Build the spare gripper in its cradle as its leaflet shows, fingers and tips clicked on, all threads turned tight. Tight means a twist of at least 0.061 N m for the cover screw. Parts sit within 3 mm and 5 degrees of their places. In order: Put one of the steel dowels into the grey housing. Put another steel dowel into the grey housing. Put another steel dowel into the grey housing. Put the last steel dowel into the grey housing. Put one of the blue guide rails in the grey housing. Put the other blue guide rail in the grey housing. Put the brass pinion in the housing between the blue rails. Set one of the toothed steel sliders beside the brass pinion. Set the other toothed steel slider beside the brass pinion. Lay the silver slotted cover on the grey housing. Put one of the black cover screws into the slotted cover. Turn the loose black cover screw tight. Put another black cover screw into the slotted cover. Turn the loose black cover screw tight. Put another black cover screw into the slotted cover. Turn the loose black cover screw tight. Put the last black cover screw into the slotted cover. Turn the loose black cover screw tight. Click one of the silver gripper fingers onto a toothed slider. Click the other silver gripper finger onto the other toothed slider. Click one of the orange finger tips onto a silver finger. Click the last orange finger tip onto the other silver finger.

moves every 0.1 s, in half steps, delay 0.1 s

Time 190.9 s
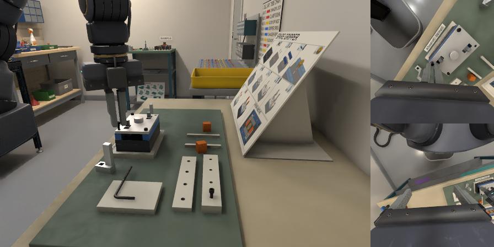C520 R405489302500600500531500595110e334421270 L463546367500600500590500544007e428432411

L494510500500550500500
L492502501500592500500
L492500501500616500500e510516531
L490500502500622500500
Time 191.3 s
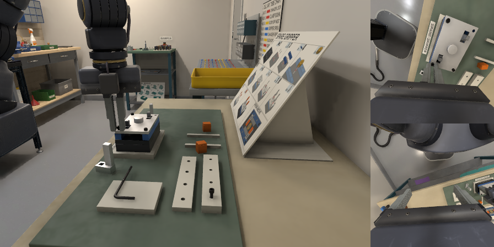C520 R405489302500600500531500595110e334421270 L462548367500600501600500491007e431434414

L492498503500622500500
L493498505500622500500
L493498507500624500500
L495498506500622500500
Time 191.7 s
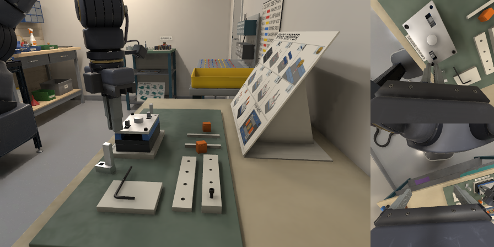C520 R405489302500600500531500595110e334421270 L460548368500600500557500418007e432437419

L496498507500622500500
L499498507500614500510
L499498504500576500505
L499498501500532500500
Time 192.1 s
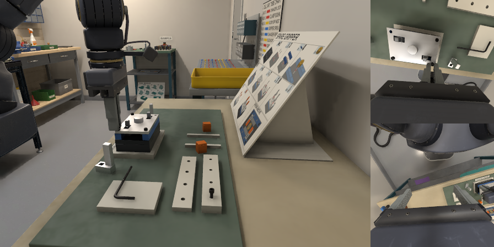C520 R405489302500600500531500595110e334421270 L460548369500600500490500400008e433440423

hold
hold
hold
L497498500500492500500
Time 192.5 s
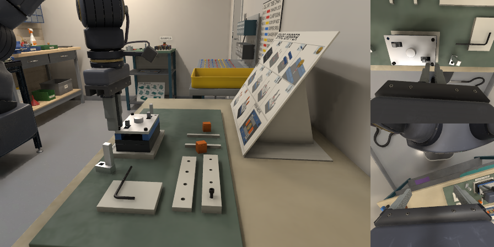C520 R405489302500600500531500595110e334421270 L460548369500600500484500401012e433440424

L499498499500452500500
L498500496500406500500e497490482
L501500493500382500500
L501498493500376500500
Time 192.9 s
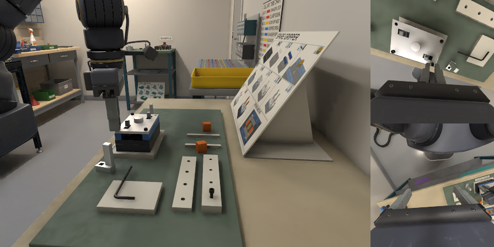C520 R405489302500600500531500595110e334421270 L460548368500600500526500403012e433439422

L502498494501374499500
L504498496501374499500
L505498497500376500500
L507498498500378500500
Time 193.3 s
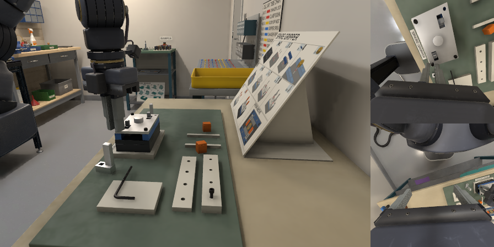C520 R405489302500600500531500595110e334421270 L461548367500600500595500469012e431435415

L504498501500378500500
L504498501500384500488e495492482
L501498501500426500500
L500500500500470500500
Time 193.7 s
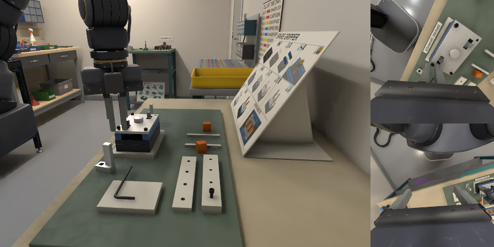C520 R405489302500600500531500595110e334421270 L463547367500600500592500539012e430433411

hold
hold
hold
L497500500500508500500
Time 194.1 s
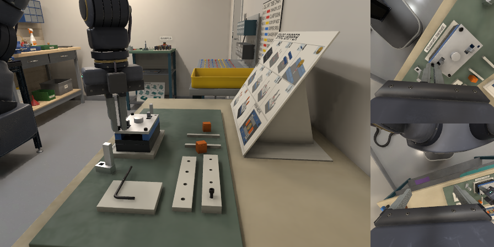C520 R405489302500600500531500595110e334421270 L463548367500600500590500544007e430433411

L496500499500548500500
L493500499500594500500
L492500501500620500500
L490500502500624500500
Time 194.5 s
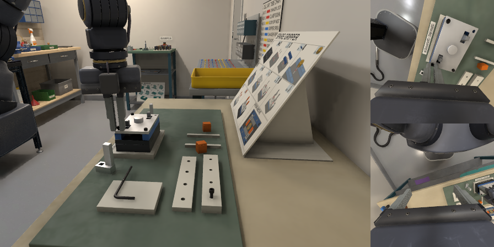C520 R405489302500600500531500595110e334421270 L462548367500600500600500502007e431434413

L492500503500622500500
L492500503500624500500
L493500505499622501500
L495500506499624501500
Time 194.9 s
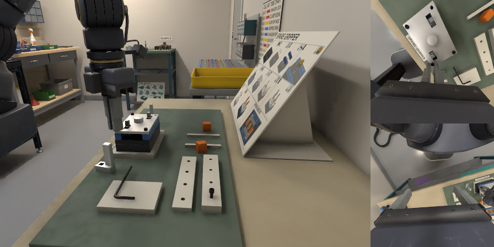C520 R405489302500600500531500595110e334421270 L461548367500600500566500425007e432436418

L496500507500624500500
L496500507500616500510e509522529
L499500504500574500505e507516522
L499500501500530500500
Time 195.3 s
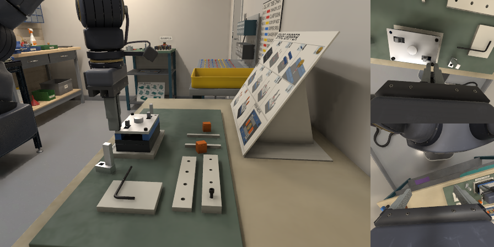C520 R405489302500600500531500595110e334422270 L460548369500600500486500401007e434441425

hold
hold
hold
L497498500500492500500
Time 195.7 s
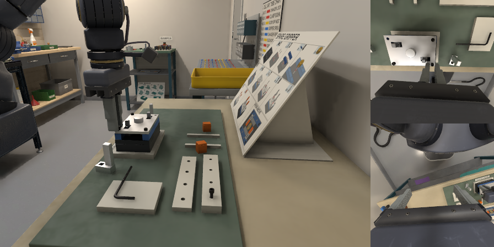C520 R405489302500600500531500595110e334421270 L460548369500600500484500401012e434441425

L499498499500450500500
L498498496500406500500
L499498492500382500500
L501498493499376499500
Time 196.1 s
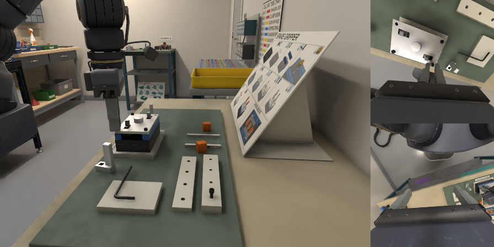C520 R405489302500600500531500595110e334421270 L460548368500600500527500404012e433440422

L502498494501376499500
L504498496500376500500
L505498497500376500500
L506498500500378500500
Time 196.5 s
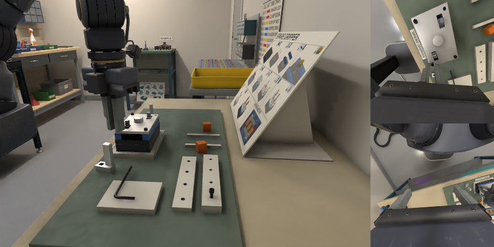C520 R405489302500600500531500595110e334421270 L461548367500600500591500459012e432436416

L504498501500378500500e495490479
L504498501500384500488
L503500500500426500500
hold
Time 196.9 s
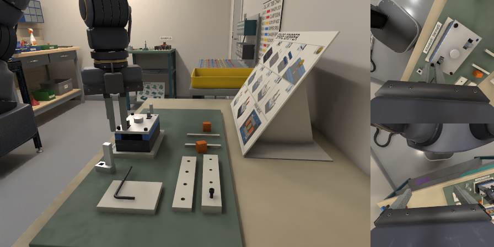C520 R405489302500600500531500595110e334421270 L463548367500600500592500539012e430433412

hold
hold
hold
L497498500500508500500
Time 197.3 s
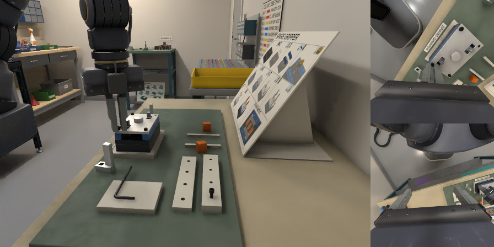C520 R405489302500600500531500595110e334421270 L463548367500600500590500544007e430433411

L494498500500548500500
L492498501500592500500
L492498501500618500500
L490498502500622500500
